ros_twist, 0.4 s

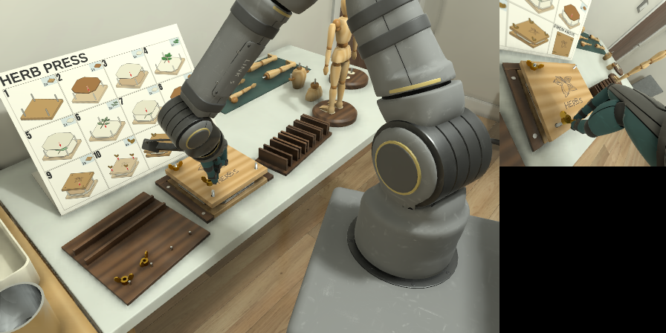R 402 -103 93, 1 0 -100, 2 -100 0, 0, tips 12 33 105, 15 43 105, 5 38 53. Base. Camera 112 434 586, 30 -73 -61, -93 -36 -2

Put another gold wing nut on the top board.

twist: {linear: {x: -0.005, y: 0.000, z: 0.000}, angular: {x: 0.00, y: 0.00, z: 0.02}}
gripper: {position: 0.000}
thumb: {thumb_x: 0.000, thumb_y: 0.000, thumb_z: 0.000}
index: {index_x: 0.000, index_y: 0.000, index_z: 0.000}
middle: {middle_x: 0.000, middle_y: 0.000, middle_z: 0.000}
cmd_vel: {linear: {x: 0.000, y: 0.000}, angular: {z: 0.000}}
